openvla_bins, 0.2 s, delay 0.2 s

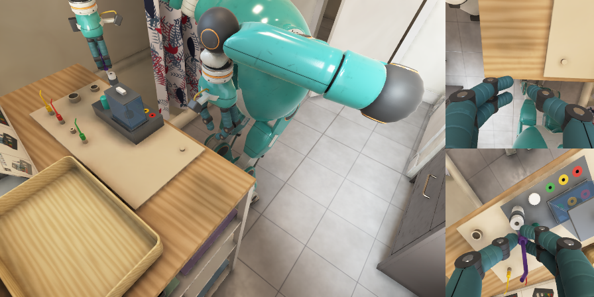R -352 -255 763, -3 65 76, 40 70 -59, 2, tips 0 -10 145, 12 8 147, -12 10 147. L -15 -48 614, -3 65 76, -78 -50 39, 17, tips 0 18 146, 12 -16 147, -12 -16 146. Base. Camera 1451, 4 -65 -76

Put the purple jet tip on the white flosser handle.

130 125 131 125 125 124 1 128 128 128 128 128 128 128 128 128 128 128 128 128 128 128 35 128 128 128 128 128 128 128 128 128 128 128 128
